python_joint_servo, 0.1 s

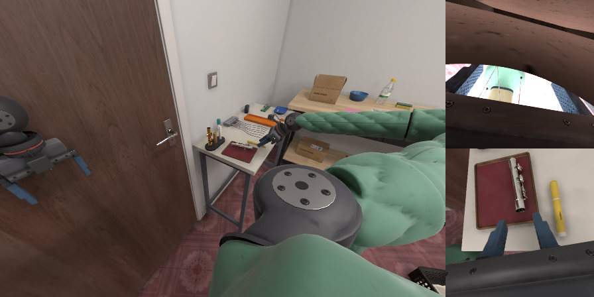R joints 79 135 -98 123 111 -36 -36, 309 -770 79, 64 10 -76, 16 -99 0, 42. L joints 76 21 -63 112 85 -115 87, 639 -53 221, 0 0 -100, 0 -100 0, 110. Torso joints 632. Camera 104 -77 555, 44 -66 -60, -83 -56 0
right.servo_j([1.376, 2.365, -1.717, 2.152, 1.944, -0.622, -0.633])
right.gripper.move(0.042)
left.servo_j([1.323, 0.358, -1.094, 1.958, 1.487, -2.012, 1.525])
left.gripper.move(0.110)
torso.move(0.632)

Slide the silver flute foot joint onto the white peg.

right.servo_j([1.362, 2.314, -1.748, 2.140, 1.907, -0.568, -0.596])
left.servo_j([1.323, 0.358, -1.094, 1.957, 1.487, -2.011, 1.525])
